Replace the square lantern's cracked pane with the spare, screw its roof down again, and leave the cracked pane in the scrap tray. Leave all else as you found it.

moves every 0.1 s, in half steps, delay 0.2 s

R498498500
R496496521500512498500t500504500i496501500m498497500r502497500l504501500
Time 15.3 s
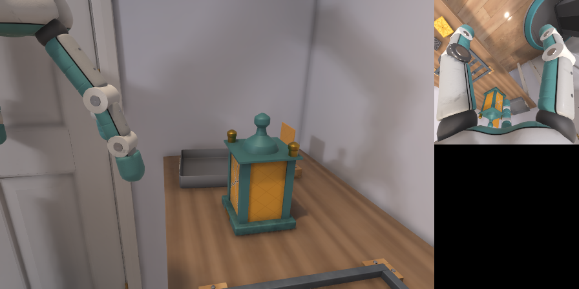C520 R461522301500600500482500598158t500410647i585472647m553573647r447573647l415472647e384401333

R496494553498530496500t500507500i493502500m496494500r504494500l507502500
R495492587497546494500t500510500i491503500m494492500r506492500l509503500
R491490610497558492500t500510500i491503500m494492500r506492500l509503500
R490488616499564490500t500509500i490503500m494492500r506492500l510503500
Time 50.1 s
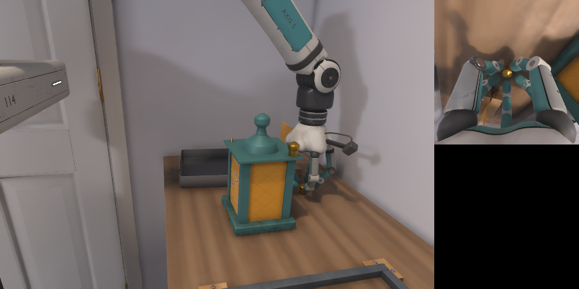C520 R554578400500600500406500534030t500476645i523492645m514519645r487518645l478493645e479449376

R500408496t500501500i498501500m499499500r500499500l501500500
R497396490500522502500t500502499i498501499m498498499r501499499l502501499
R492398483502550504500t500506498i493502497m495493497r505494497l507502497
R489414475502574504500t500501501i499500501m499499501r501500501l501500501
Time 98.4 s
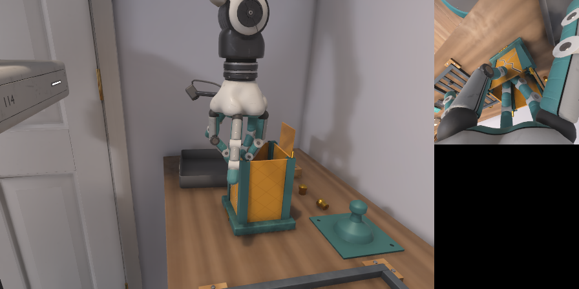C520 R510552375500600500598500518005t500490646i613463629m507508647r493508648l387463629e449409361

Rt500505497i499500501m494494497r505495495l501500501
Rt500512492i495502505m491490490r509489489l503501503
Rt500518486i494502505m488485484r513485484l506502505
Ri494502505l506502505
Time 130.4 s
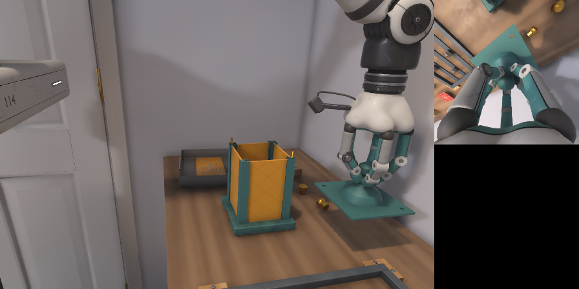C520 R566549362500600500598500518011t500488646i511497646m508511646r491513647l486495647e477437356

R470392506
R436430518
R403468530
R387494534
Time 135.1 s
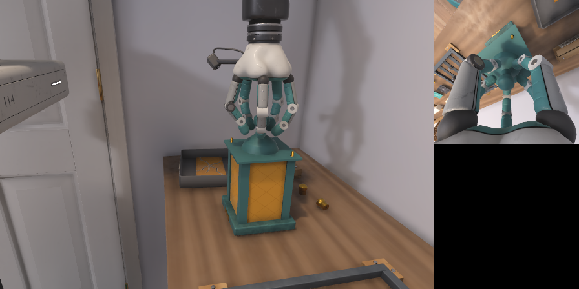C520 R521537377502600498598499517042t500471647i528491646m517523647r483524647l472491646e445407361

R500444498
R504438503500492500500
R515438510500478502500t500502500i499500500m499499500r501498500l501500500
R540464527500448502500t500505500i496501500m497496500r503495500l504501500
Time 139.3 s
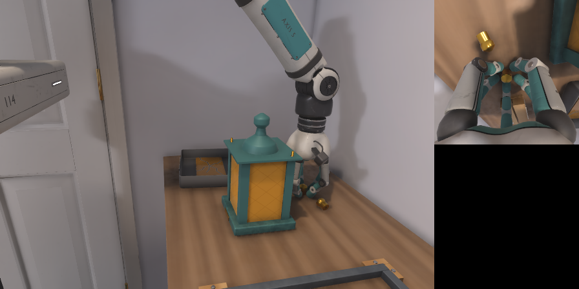C520 R553583400500600500447500585027t500478646i521493646m513517647r487518646l479493647e481452376

Rt500505500i496501500m497496500r502496500l505502500
Rt500505500i496501500m497495500r503496500l505502500
Rt500500499i496502500m500499499r503496500l505502500
Rt500499499i496502500r500500499l500500499
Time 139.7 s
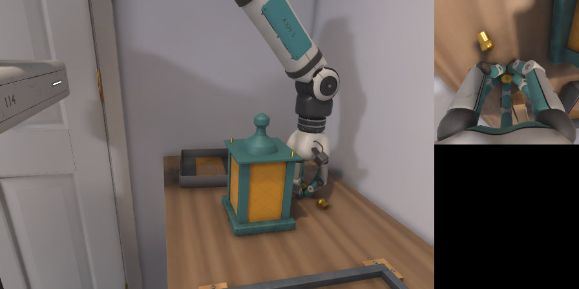C520 R553583400500600500447500585017t500484647i517494646m510513647r490514647l484495647e481452376

Rt500504498i497501498m496495497r503497498l505502497
Rt500509496i492503494m492490494r506492494l510504493
Rt500512495i487504491m489486491r509487492l516505491
Rt500511494i487504491m490485490r509487491
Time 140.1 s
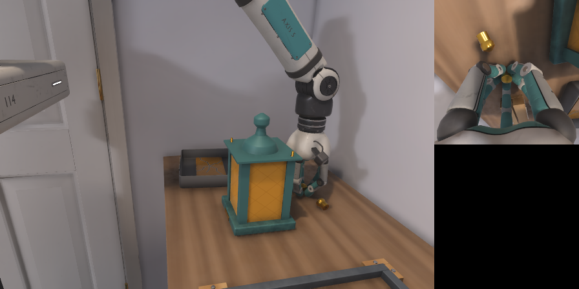C520 R553583400500600500447500585014t500485646i514495647m509512647r491513646l486495647e481452376

Ri487504492l515505491
Rt500511494r508489492
Ri488504493
hold
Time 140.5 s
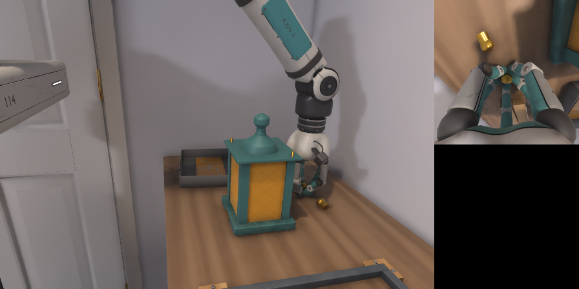C520 R553583400500600500447500585011t500487646i513496645m508511646r492511646l488496646e481452376

R500492498
R500478498
R498456496
R498434496
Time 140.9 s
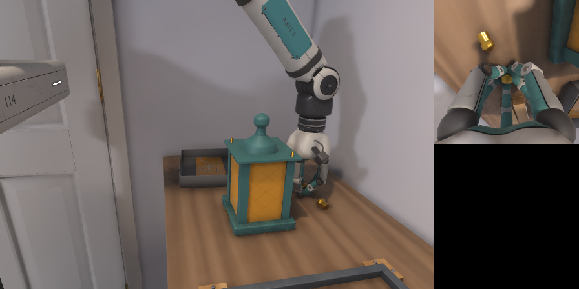C520 R553581400500600500447500585011t500487646i513496645m508511646r492511646l488496646e480451376

R500410498
R500390498
R500378498
R498374498
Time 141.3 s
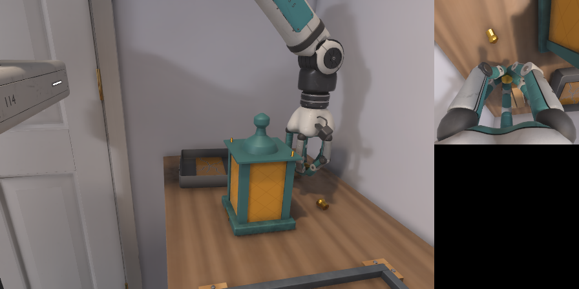C520 R553566400500600500447500585011t500487646i513496645m508511646r492511646l488496646e477443375

R484380498
R462390499i488504494m491484490l514506492
R429418499
R399456496
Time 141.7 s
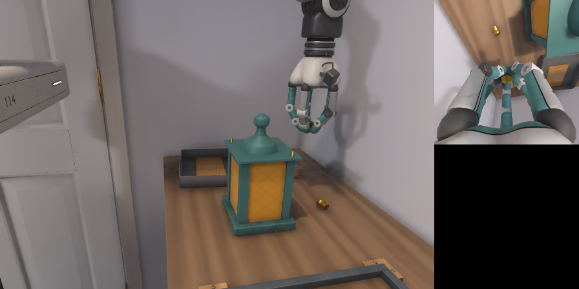C520 R550538400500600500447500585011t500487646i514496646m508511646r492511646l488496646e465425372

R380486494
R376498491
R386504474
R401508448
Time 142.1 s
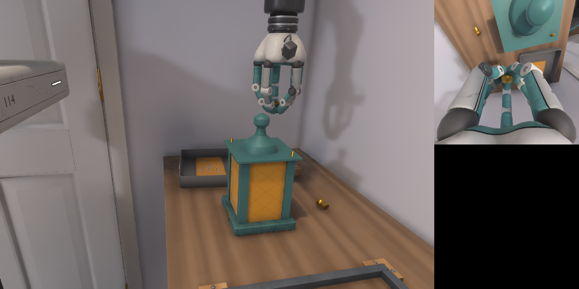C520 R526533399500600500447500585011t500486646i514495646m509511647r492511646l488496646e448410369

R424510435
R448508440
R473506459
R490502481
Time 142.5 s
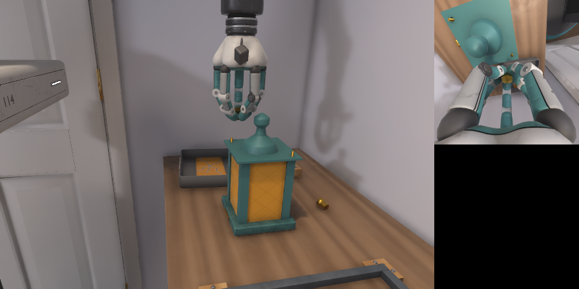C520 R510534389500600500448500585011t500486646i514495646m509511647r492511646l488496646e439404365

hold
Rt500512494i489504493m490484489r507489493
hold
hold
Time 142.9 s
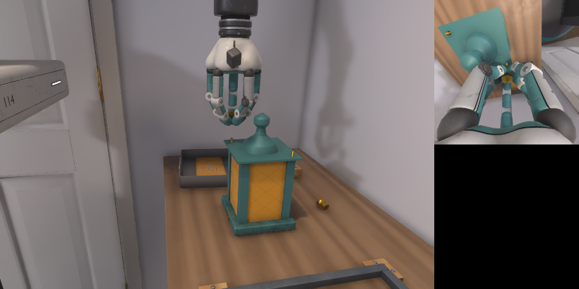C520 R508535386500600500447500585011t500486646i514495646m509511647r492511646l488496646e437403363

hold
hold
R500510498
R500524498
R498526496t501512493
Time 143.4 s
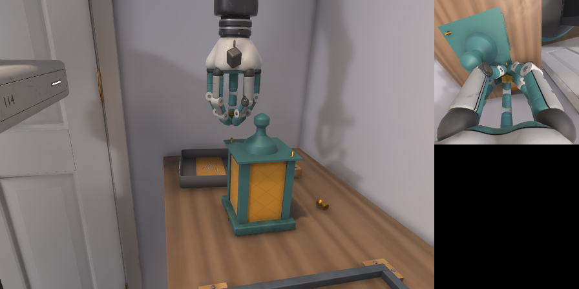C520 R508535386500600500447500585011t500487647i514496646m509511647r492511646l488496646e438403363

R498520496
R498516496
R498514498500502498500
R500508498500512498500
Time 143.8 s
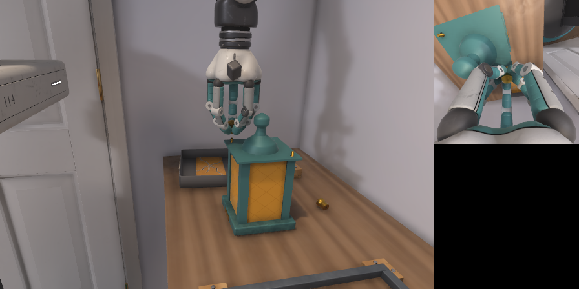C520 R508541386500600500447500585011t500487646i514496646m509511647r492511646l488496646e441405364

R498504498500522500500
R498502498500530500500
R498502496500532500500
R500500496500522500500t501513492i490504494m489483488r506489493l513505492
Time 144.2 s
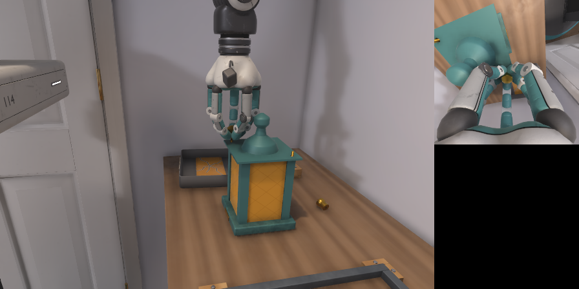C520 R508543386500600500457500590011t500487646i514496646m509511647r492511646l488496646e442406364

hold
R498498498
hold
R498498498502502500500
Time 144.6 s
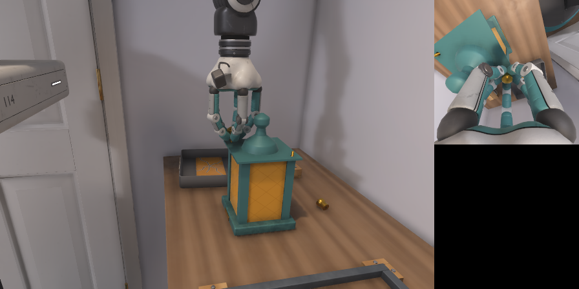C520 R508543386500600499470500595011t500487646i514496646m509511647r492511646l488496646e442406364

R500500498502514500500
R500504498500526500500
R498504498500530500500
R498502498500526500500t501510495i493503496m492487491r505492495l510504494
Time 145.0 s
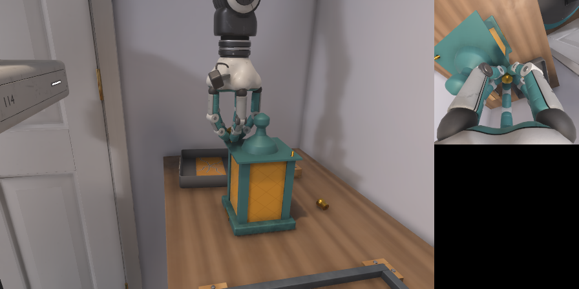C520 R508544386500600500476500597011t500487646i514496646m509511647r492511646l488496646e442406364

R498500498500516500500t500504498i498501499m497496498r502497499l504501498
R498500498500506500500t500500499i501500500m500501500r500501500l499500500
Rt500500499
Rt500500499i501500500m501501500r499501500
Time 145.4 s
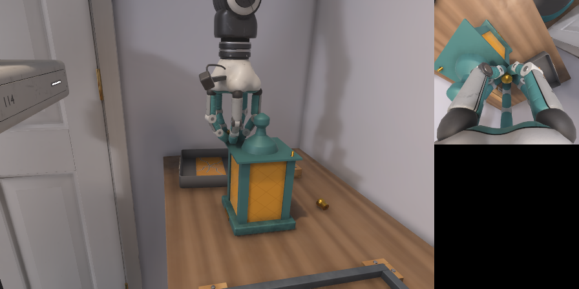C520 R508544386500600500492500600012t500486647i514495646m509512647r492512646l487496647e443406365

Rt500499500l499500500
Rt500497500i503499500m502502500r498502500l497499500
Rt500493500i506498500m504506499r496505500l492498499
Rm505506499
Rt500496500i503499500m503504500l495499500
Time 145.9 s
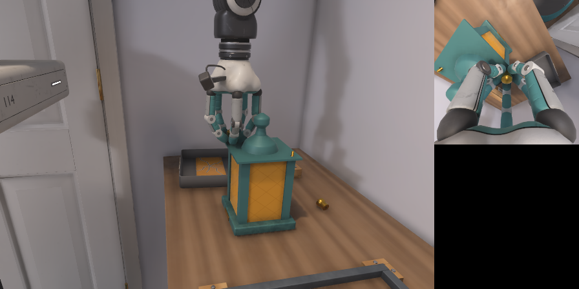C520 R508545386500600500492500600018t500483646i516495646m510514647r490513646l485495647e443406365

R498496496498500496500
R496494499492500487500
R494490501485500480500t500502500i498501500m499499500r501498500l502500500
R492490501483500476500t500504500i496501500m497496500r503496500l504501500
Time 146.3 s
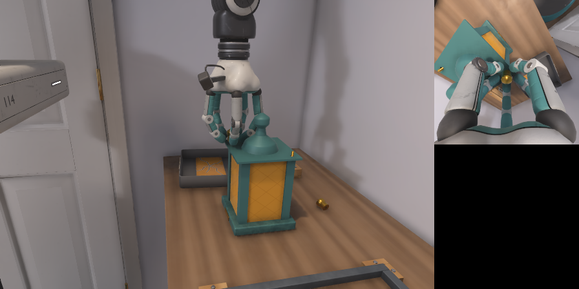C520 R508544386504600497492503600029t500478646i520493646m514518647r487518646l479493646e441405365

R494490501487500479500t500504500l504501500
R498494500495500489500t500504500i496501500m497496500r503496500l504501500
Rt500504500i496501500m497496500r503496500l505501500
R500498496t500499500i496501500m497496500r503496500l505502500
